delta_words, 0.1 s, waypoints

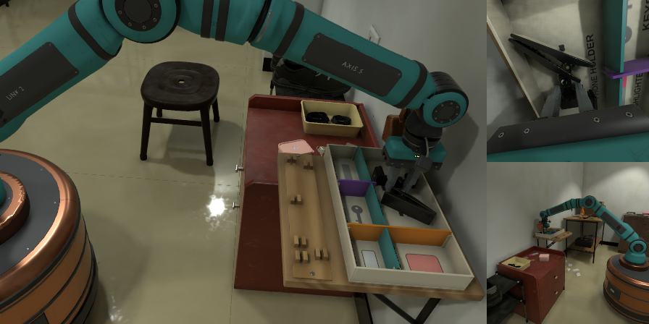R 390 568 646, 0 100 1, -100 0 3, 28. Base. Camera 1209, 5 63 78, 100 -8 0

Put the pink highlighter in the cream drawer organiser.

R right 1 up 13 tipaway 0 B500499500
